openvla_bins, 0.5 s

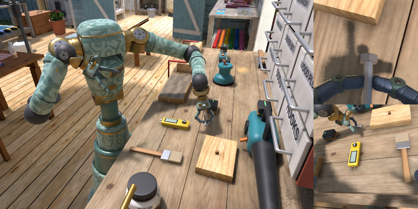R -155 -84 802, 83 48 30, -18 73 -66, 83, tips 0 -50 96, 0 49 97. L 204 78 943, 18 98 12, -97 15 21, 5, tips 0 9 84, 0 -6 84. Camera 607, -2 -85 -52

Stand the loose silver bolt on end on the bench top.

128 128 128 128 128 128 255 128 128 128 128 128 128 143 118 132 183 170 123 0 128 128 128 128 128 128
